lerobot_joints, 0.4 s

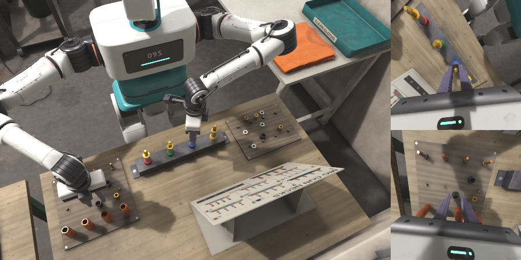R joints 101 62 -105 103 -86 84 -140, 453 -328 52, 0 0 -100, 0 100 0, 34. L joints 115 23 -107 114 109 -75 149, 363 58 109, 0 0 -100, -90 43 0, 19. Torso joints 353. Base. Camera 831 -149 991, -47 22 -85, 37 93 3
{"right_j1.pos": 100.5, "right_j2.pos": 61.9, "right_j3.pos": -104.5, "right_j4.pos": 102.9, "right_j5.pos": -86.5, "right_j6.pos": 83.7, "right_j7.pos": -139.7, "right_grip.pos": 27, "left_j1.pos": 115.4, "left_j2.pos": 23.5, "left_j3.pos": -107.1, "left_j4.pos": 113.9, "left_j5.pos": 109.3, "left_j6.pos": -75.4, "left_j7.pos": 149.1, "left_grip.pos": 15, "t1.pos": 352.7, "forward.pos": 0.0, "left.pos": 0.0, "turn_left.pos": 0.0}

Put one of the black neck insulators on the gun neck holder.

{"right_j1.pos": 100.0, "right_j2.pos": 61.3, "right_j3.pos": -109.0, "right_j4.pos": 102.3, "right_j5.pos": -87.5, "right_j6.pos": 79.0, "right_j7.pos": -139.9, "right_grip.pos": 27, "left_j1.pos": 115.4, "left_j2.pos": 23.4, "left_j3.pos": -107.0, "left_j4.pos": 113.8, "left_j5.pos": 109.5, "left_j6.pos": -75.5, "left_j7.pos": 148.9, "left_grip.pos": 0, "t1.pos": 350.8, "forward.pos": 0.0, "left.pos": 0.0, "turn_left.pos": 0.0}
